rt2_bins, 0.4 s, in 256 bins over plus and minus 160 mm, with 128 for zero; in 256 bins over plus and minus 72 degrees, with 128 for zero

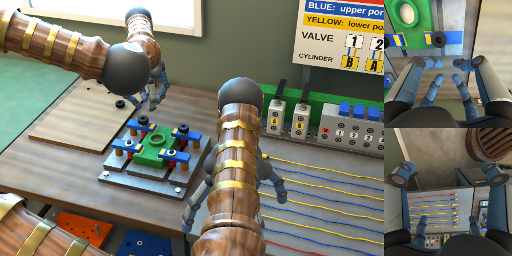R 621 -163 223, 0 0 -100, 0 100 0, 195, tips 0 -110 179, 109 0 179, 0 109 179, -109 0 179. L 591 458 119, 0 -1 -100, -100 -6 0, 41, tips 0 30 179, 30 0 179, 0 -30 179, -30 0 178. Base. Camera 328 -757 952, 25 75 -61, 94 -34 -3

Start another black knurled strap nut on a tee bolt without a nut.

0 128 128 128 128 128 128 0 128 128 128 128 128 128 128 128 128 128 128 128 109 170 118 128 129 196 202 128 128 128 128 128 128 128 128 128 128 128 128 128 128 128
